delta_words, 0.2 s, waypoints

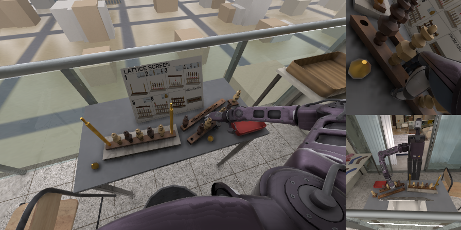R 211 608 364, 0 100 2, -82 -1 57, 48, tips 13 10 104, 18 72 105, 3 69 105, -11 64 103, -23 62 92. Base. Head -15 54. Camera 624, 0 81 58, 100 0 0

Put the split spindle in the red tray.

R right 1 up 19 near 1 tipaway 0 open 1t500500500i500501501m500500500r500500500l500499499 B500500500 E503498
